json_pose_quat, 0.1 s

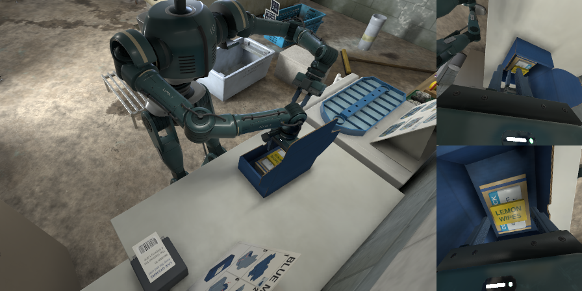R 510 52 84, 1 -1 -100, -98 19 -1, 87. L 437 226 180, 1 -49 -87, 100 1 1, 26. Base. Camera 729 -523 802, -44 47 -77, 70 72 4
{"right": {"position": [0.510, 0.052, 0.084], "rotation": [0.002, -0.637, 0.771, -0.006], "gripper": 0.087}, "left": {"position": [0.437, 0.226, 0.180], "rotation": [0.183, 0.682, 0.686, -0.177], "gripper": 0.026}, "base": [0.000, 0.000, 0.000]}

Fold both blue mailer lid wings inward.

{"right": {"position": [0.503, 0.024, 0.113], "rotation": [0.018, -0.644, 0.765, 0.014], "gripper": 0.048}}
